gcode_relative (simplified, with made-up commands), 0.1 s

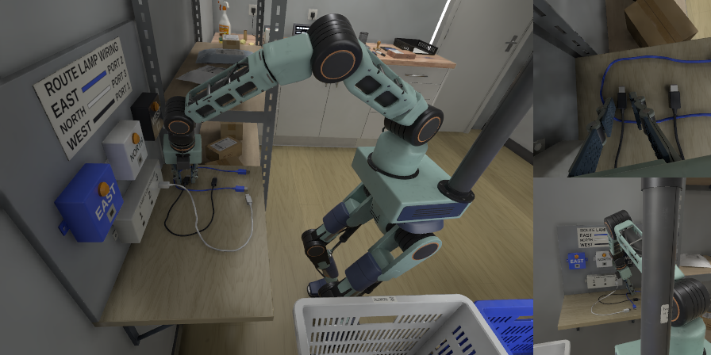R 657 -102 887, 8 -37 -93, -100 -7 -6, 30. Base. Camera 548 580 1426, -17 -76 -62, -98 16 7

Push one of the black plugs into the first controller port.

G91 G1 X0.1 Y0.3 Z-0.4
